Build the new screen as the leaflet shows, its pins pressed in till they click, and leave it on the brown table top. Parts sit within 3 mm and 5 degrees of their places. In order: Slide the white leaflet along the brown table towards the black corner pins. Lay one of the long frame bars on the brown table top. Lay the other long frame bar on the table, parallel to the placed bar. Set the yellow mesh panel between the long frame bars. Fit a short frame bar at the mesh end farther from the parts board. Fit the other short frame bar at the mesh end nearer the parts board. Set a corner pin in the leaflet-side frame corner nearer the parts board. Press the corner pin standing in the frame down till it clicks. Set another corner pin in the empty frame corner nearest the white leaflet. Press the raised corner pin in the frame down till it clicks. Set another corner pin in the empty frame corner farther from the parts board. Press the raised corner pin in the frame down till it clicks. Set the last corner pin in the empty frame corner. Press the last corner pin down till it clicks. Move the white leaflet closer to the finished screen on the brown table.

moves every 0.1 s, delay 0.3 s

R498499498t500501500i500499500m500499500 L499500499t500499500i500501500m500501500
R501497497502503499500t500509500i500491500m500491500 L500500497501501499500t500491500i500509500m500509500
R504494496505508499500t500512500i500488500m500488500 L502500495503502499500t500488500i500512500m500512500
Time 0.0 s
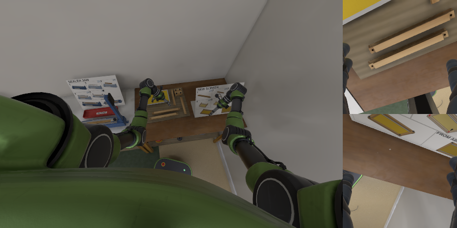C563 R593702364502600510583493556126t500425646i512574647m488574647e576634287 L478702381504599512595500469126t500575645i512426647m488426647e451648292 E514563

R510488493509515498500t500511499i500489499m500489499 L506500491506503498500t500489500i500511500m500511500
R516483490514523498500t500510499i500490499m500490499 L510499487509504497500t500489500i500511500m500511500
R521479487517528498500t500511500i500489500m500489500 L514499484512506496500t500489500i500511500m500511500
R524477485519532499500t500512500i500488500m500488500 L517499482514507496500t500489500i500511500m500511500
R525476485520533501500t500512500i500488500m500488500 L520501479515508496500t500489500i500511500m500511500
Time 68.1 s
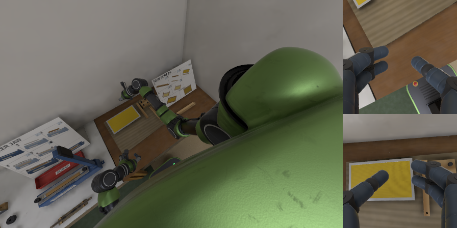C562 R415674380456582537574510566031t500476645i512523647m488523646e508644306 L439681276479582553598520509031t500524646i512476647m488476647e468640165 E463562

R499527498e502527501 L498528498e491528499
R500527498e503527501 L499528498e491528499
R500526498e502527502 L499527498e491528499
R500527499e502527502 L499527498e491528499
R500526499e502527502 L498526498e491528500
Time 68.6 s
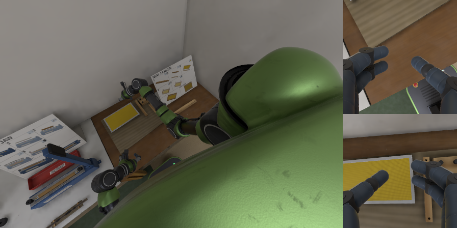C562 R415674380456582537574510566031t500476645i512523647m488523646e508644306 L439681276478582553598520509031t500525646i512476647m488476647e468640165 E463562

R500526499e502527502 L498527498e491528500
R500526499e502527501 L498527498e491528500
R500527498e502527501 L499528498e491528499
R500526498e502527501 L499527498e491528499
R499523498e502526502 L499524498e491528500
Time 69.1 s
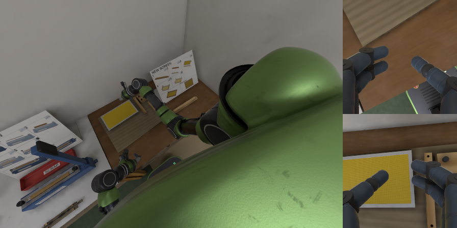C562 R415674380456582537574510566031t500476645i512523647m488523646e508644307 L439681276478582553598520509031t500524646i512476647m488476647e468640165 E463562

R499517499e501523502 L499518499e491526500
R499510499e501515502 L498511499e491518500
hold
hold
L499502498
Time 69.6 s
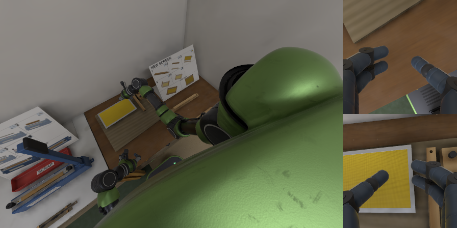C562 R415673380456582537574510566031t500476645i512523647m488523646e508644307 L439679276479582553598520509031t500524646i512476647m488476647e468640165 E463562

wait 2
Lt500501500i500499500m500499500
Lt500509502i500492502m500492502
Lt500525504i500475504m500475504
Lt500540502i500460502m500460502
Lt500539498i500460498m500460498
Lt500526495i500473495m500473495
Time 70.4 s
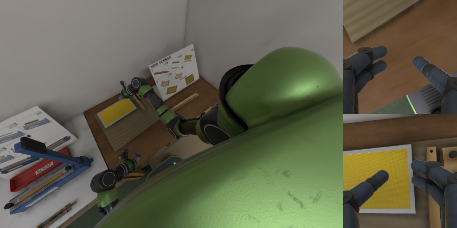C562 R415673380456582537574510566031t500476645i512523647m488523646e508645307 L439679277479582553598520509041t500530647i512472648m488472648e468641166 E463562

hold
hold
Lt500502500
Rt500499500i500501500
Rt500491503i500509503m500509503
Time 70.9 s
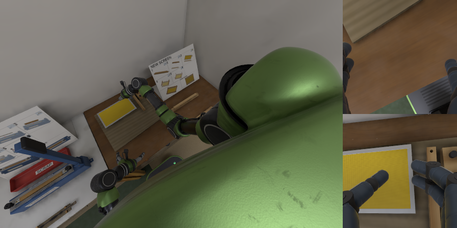C562 R415673380456582537574510566031t500476645i512523647m488523646e508645307 L439679277479582553598520509126t500574645i512427647m488427647e468641166 E463562

Rt500474505i500525505m500525505
Rt500460502i500538502m500538502
Rt500462498i500536498m500536498
Rt500474495i500527495m500527495
hold
Rm500507498
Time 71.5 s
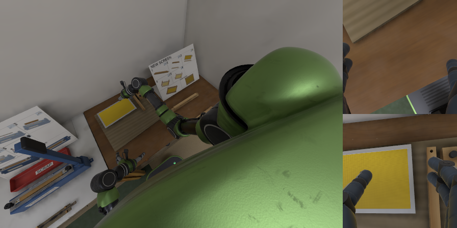C562 R415673380456582537574510566093t500443650i512554651m488553651e508645307 L439679277479582553598520509126t500575646i512426646m488426646e468641166 E463562

hold
R500501499t500504500i500496500m500495500 L497501500t500495500i500506500m500506500
R500502499499500499500t500512500i500488500m500488500 L491502507t500488500i500513500m500513500
R500504499497500497500m500488500 L483503516499500501500t500489500i500512500m500512500
R499505499494500495500t500510499i500490499m500489499 L473504529498499502500t500490499i500512500m500512500
R499507500492499493500t500511500i500490500m500489500 L465505539497499502500t500490499i500512500m500512500
